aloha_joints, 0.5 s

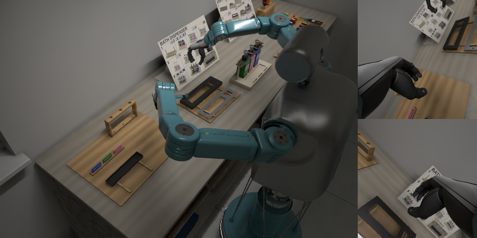R joints 110 40 -99 90 -110 66 -124, 621 -213 242, 0 1 -100, 100 0 0, 31, tips 15 24 124, 24 69 125, 7 70 126. L joints 116 45 -110 98 89 -46 21, 570 168 224, 0 1 -100, -82 57 0, 31, tips 15 -24 125, 24 -70 125, 7 -70 125. Torso joints 291. Base. Camera -17 915 1139, 38 -58 -72, -83 -55 1
[2.031, 0.789, -1.927, 1.711, 1.556, -0.804, 0.367, 0.32, 0.015, -0.024, 0.125, 0.024, -0.070, 0.125, 0.007, -0.070, 0.125, 1.927, 0.706, -1.735, 1.573, -1.924, 1.145, -2.170, 0.32, 0.015, 0.024, 0.124, 0.024, 0.069, 0.125, 0.007, 0.070, 0.126, 0.291, 0.000, 0.000, 0.000]

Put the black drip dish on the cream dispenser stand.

[2.033, 0.791, -1.928, 1.716, 1.554, -0.805, 0.371, 0.33, 0.015, -0.024, 0.125, 0.023, -0.070, 0.125, 0.007, -0.070, 0.125, 1.928, 0.709, -1.735, 1.579, -1.925, 1.146, -2.168, 0.32, 0.015, 0.024, 0.124, 0.024, 0.069, 0.125, 0.007, 0.070, 0.125, 0.292, 0.024, 0.124, 0.231]
